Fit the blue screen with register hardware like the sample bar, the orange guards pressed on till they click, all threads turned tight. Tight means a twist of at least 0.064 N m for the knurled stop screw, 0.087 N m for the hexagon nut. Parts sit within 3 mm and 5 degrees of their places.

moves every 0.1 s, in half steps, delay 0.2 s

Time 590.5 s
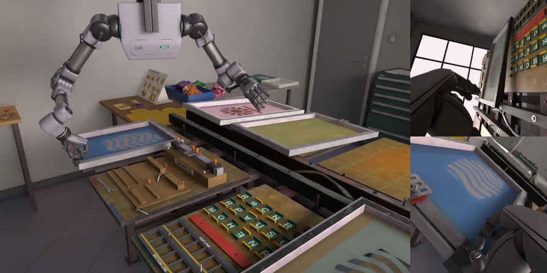C520 R354650590500600499570501571004t515533608i522560610m505544574r489540566l473537559e325575644 L559589585562574472513526596096t515512623i526395624m505394625r484394622l460398603e532577701

R496500500500516500500t500505500i500495500
R496500502500518500500
R500500502500518500500t500504500i500495500
R500500500500548500500t500500499i500499499
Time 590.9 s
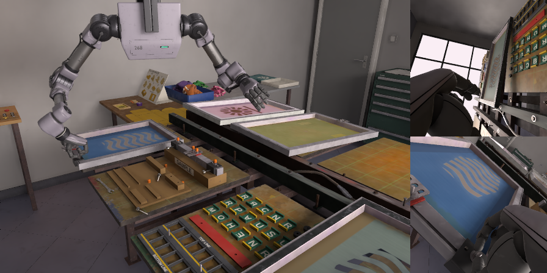C520 R354650590500600500575501566000t515536608i522556610m505544574r489540566l473537559e323574644 L559589585561574472513526596096t515512623i526395624m505394625r484394622l460398603e532577701

R498502498500584500500t501503497i500496497m500500499r500500499l500500499
R496502498500608500500m500500497r500500497l500500498
R496500498500612498500t501505498i499494497l500500497
R496500498498604498500m500500497r500500497
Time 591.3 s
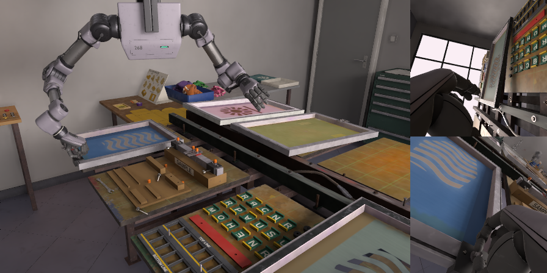C520 R353651590499600500595501531000t515536608i522556610m505544574r489540566l473537559e316566647 L559589585561574472513526596096t515512623i526395624m505394625r484394622l460398603e532577701

R496500498498592500500t501506498i500493497m500500497r500500497l500500498
R496500500498586500500t501506498i499492496m500500497l500500498
R496500500498588500500t501507497m500500497r500500497l500500498
R496500500498588500500i499491495m500500497r500500497l500500498
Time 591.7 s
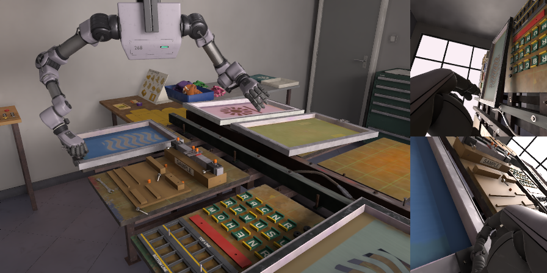C520 R353650590499600501592501461000t516536608i522556610m505544570r489540562l473537556e307552654 L559589586561574472513526596096t515512623i526395624m505394625r484394622l460398603e532577701

R498500500498588500500m500500497l500501498
R500500502500592500500m500500497r500501498l500501498
R500502502500596500500
R500502502498600502500m500501498r500501498l500501498
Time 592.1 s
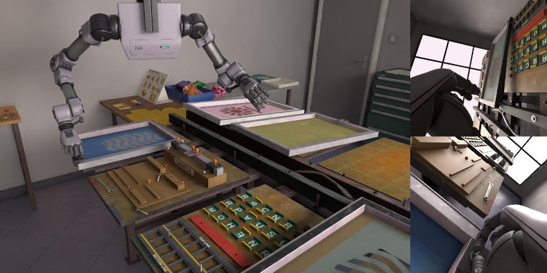C520 R352650590500600501552501414000t515536608i522555610m505544566r489540558l473538553e315557672 L559589586561574472513526596096t515512623i526395624m505394625r484394622l460398603e532577701

R500502504498606502500
R500502504500612502500
R500502504500614502500t502508496m500500499r500502499l500501499
R500502504500616502500
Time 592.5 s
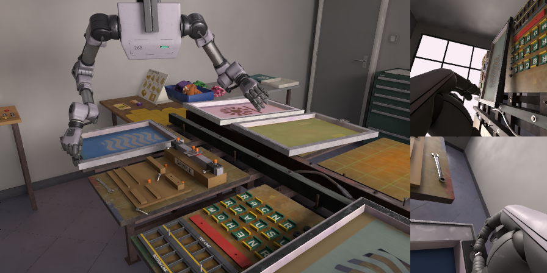C520 R352650590501600501482501402000t515536608i522555610m505545564r488541556l473539551e336568686 L559589585561574472513526596096t515512623i526395624m505394625r484394622l460398603e532577701

R502502504500616502500
R502502504502616502500
R504502504502616500500
R504502504502616500500
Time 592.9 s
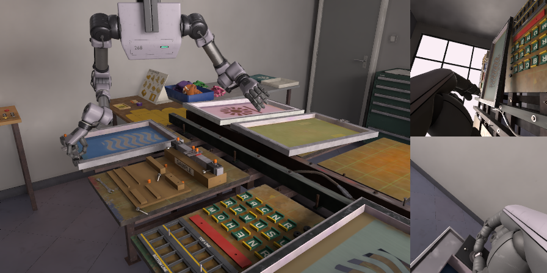C520 R352650591501600499417500444000t514536608i522555610m505545563r488543556l472540551e360581686 L559589586562574472513526596096t515512623i526395624m505394625r484394622l460398603e532577701

R506502505502616500500
R506502503504588502500
R504500498504544500500
R502500498502512500500
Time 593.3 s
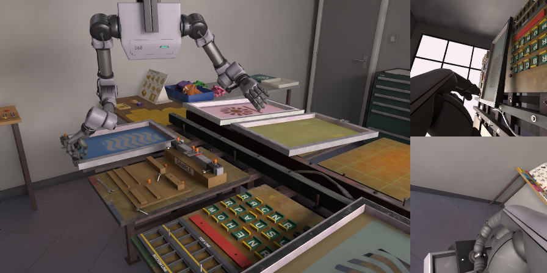C520 R352650592501600499402501521000t512536608i522555610m505545563r488543556l472540551e372591670 L559589586561574472513526596096t515512623i526395624m505394625r484394622l460398603e532577701

R502500500
Rt505509496
Rt505508496
R500502496t502504498i500497498
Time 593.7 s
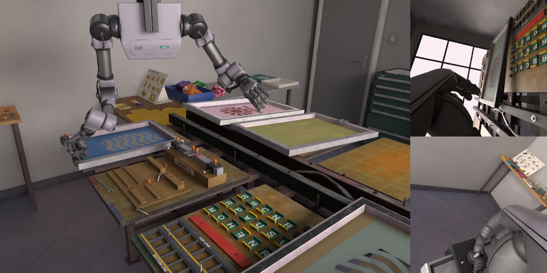C520 R353650592500600499405500531000t513536608i522554609m505545563r488543556l472540551e373592665 L559589586561574472513526596096t515512623i526395624m505394625r484394622l460398603e532577701

R499502494500496500500t499500500i500501500
R497502494500468500500t499499500
R496500496500426500500t500498500
R496500500500398500500t501498500i500502500
R496500500500388500500t501498500i500502500
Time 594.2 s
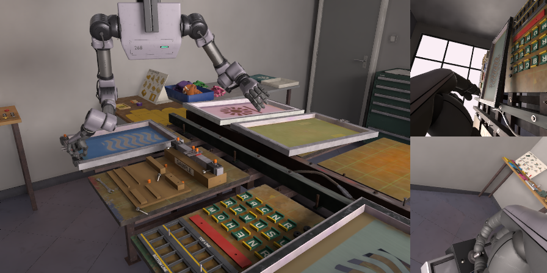C520 R353651591500600500403500523000t512536608i522555609m505545563r488543556l472540551e373592667 L559589585561574472513526596096t515512623i526395624m505394625r484394622l460398603e532577701

R496500498500386500500t500498500i500503500
R498500498498388500500t501499500i500503500m500499504r500498504l500499503
R498500498498386500500t502499500m500498507r500497506l501498505
R500498498498386498500m500499509r500497507l501498507
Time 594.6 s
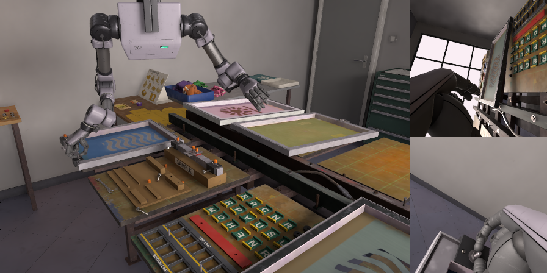C520 R352651590500600501413501451002t513534608i522557609m505545563r488543556l472540551e365584682 L559589586561574472513526596096t515512623i526395624m505394625r484394622l460398603e532577701

R500498498498384498500r500499506
R500498498500388498500t501500500m500501504r500500504l500500504
R500498498500418498500r500500503
R500498498498458498500m500500502
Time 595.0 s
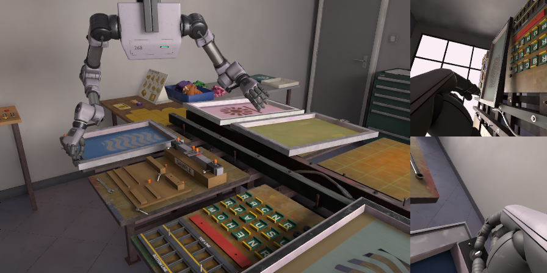C520 R352651590499600501476501403003t515533608i522559609m505543572r489540563l473537557e342571687 L559589585561574472513526596096t515512623i526395624m505394625r484394622l460398603e532577701

hold
hold
hold
R500500498500502500500t500504500i500497500
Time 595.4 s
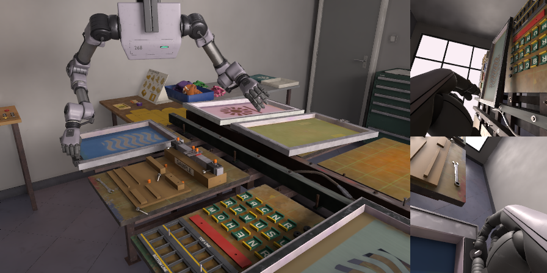C520 R352651590500600500514500401003t515533608i522559609m505543574r489540566l473538559e330565684 L559589586561574472513526596096t515512623i526395624m505394625r484394622l460398603e532577701

R502500498500504500500t500505500i499495500
hold
R502500498t500503500i500498500
Rt501503498i500496498
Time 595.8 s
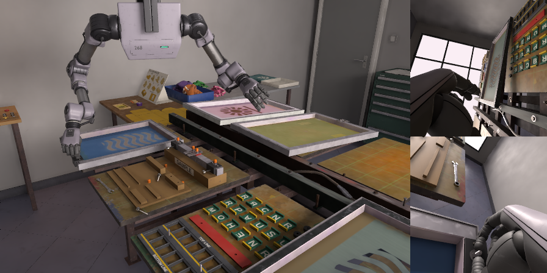C520 R352651590500600500513500401000t515536608i522557609m505543574r489540566l473538559e331565684 L559589585561574472513526596096t515512623i526395624m505394625r484394622l460398603e532577701

Rm500500498r500500499l500500499
Rt501504498r500500498
Rm500500497l500500498
Rt502506498i500495498r500501498
R500502500500502500500i500495497m500500498
R500502500500514500500t502507497i500494497r500500498l500500499
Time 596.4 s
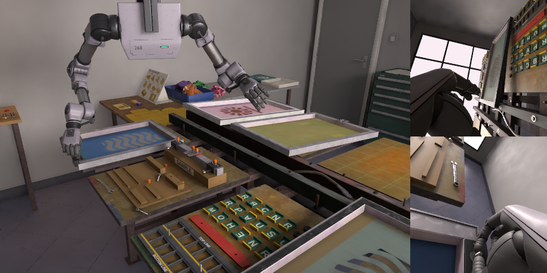C520 R352650589500600500512500401000t515536608i522555609m505543572r489540564l473538558e331566684 L559589586561574472513526596096t515512623i526395624m505394625r484394622l460398603e532577701

R500502500500526500500
R500502502500532500500t502508496i500493496m500500499r500500499
R500500502500532500500
R502502502500522500500t502510495i499492495r500501499l500501499
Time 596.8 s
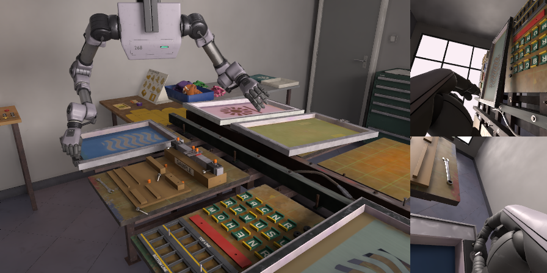C520 R352650589500600500500500400000t515536608i522555609m505543570r489540562l473538557e334567685 L559589586561574472513526596096t515512623i526395624m505394625r484394622l460398603e532577701

hold
R500502500t503511495i499490495m500500499
hold
R500502500502502500500t504513494i499489494r500500499l500500499
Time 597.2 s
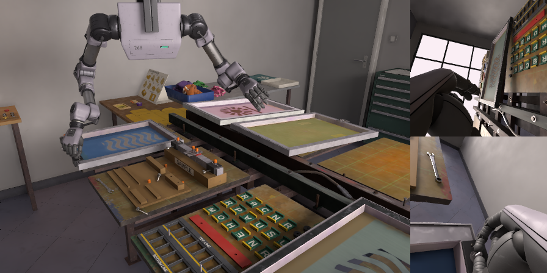C520 R352650590500600500488500401000t514536608i522555609m505543569r488541561l473539556e339570687 L559589585561574472513526596096t515512623i526395624m505394625r484394622l460398603e532577701

R500502502502514500500
R500502502500526500500t504514492i499488492m500501499
R500502502500532500500
R500502502500534500500t505515491i499487491m500500499l500500499
R500502502500536500500
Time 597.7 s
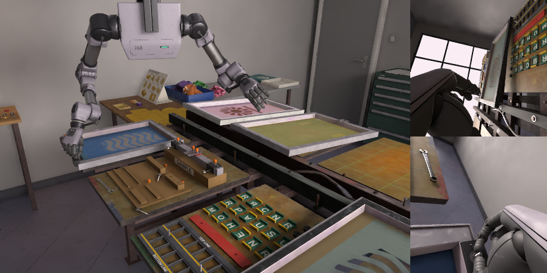C520 R352650590500600500479500402000t513536609i522555610m505544569r488541560l473539555e341571687 L559589585561574472513526596096t515512623i526395624m505394625r484394622l460398603e532577701

R500502502500534500500t507516490i499485490m500500499r500500499
R500502500500522500500
Rt509518490i499484489m500500499
hold
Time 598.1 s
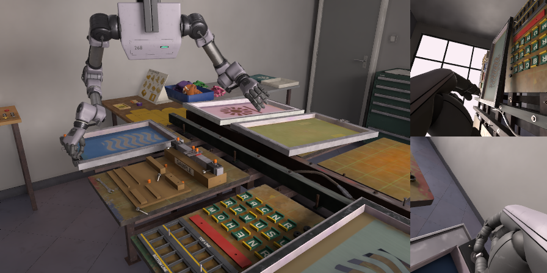C520 R353650590501600500456500410000t511537608i522555610m505544567r488541560l473539554e349575688 L559589585561574472513526596096t515512623i526395624m505394625r484394622l460398603e532577701

Rt510519488i499483488m500500499r500501499l500501499
Rt508515492i499487492
R498502500500496500500t503505498i500495498r500499500l500499500
R496502502500492500500t500499500i500501500m500500501r500499501l500499501
R496502502500486502500
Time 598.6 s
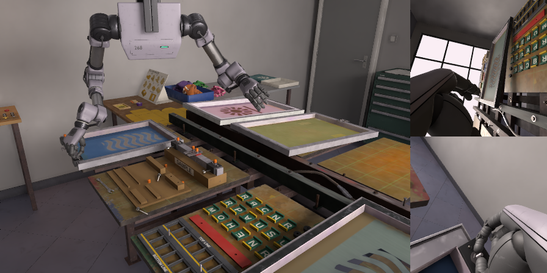C520 R352650590501600500453500412000t511537608i522555610m505544566r488542559l472539553e350576688 L559589585561574472513526596096t515512623i526395624m505394625r484394622l460398603e532577701

R498502500500480502500t500499500i500502500
R500500498500464500500t500498500i500502500m500500501
R500500498500446500500t502497500i500504500m500500503r500499503l500499503
R498498498500438500500t503497500m500499505r500499505l500499504
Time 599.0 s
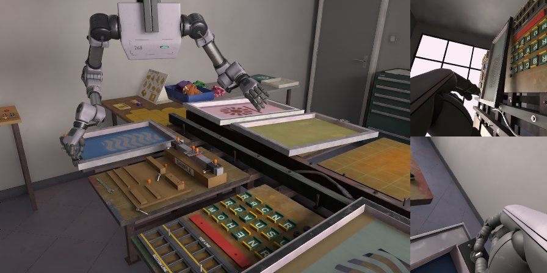C520 R352651590500600500461500408000t511536608i522556610m505544567r488541559l473539554e347574688 L559589586561574472513526596096t515512623i526395624m505394625r484394622l460398603e532577701

R500500498500442500500t503498500m500500505r500499505l500499504
R500498498500462498500t503500500m500500504
Rr500500502l500500502
hold
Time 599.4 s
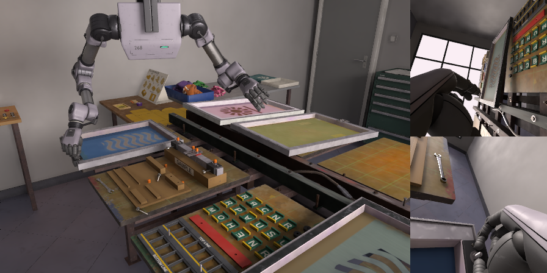C520 R352651589499600500499500400004t513533608i522560610m505543572r489540564l473537558e335568685 L559589585561574472513526596096t515512623i526395624m505394625r484394622l460398603e532577701

Rm500500501
Rt500502500i500498500
R500500500500498500500t500505500i499495500
R500502500500494500500
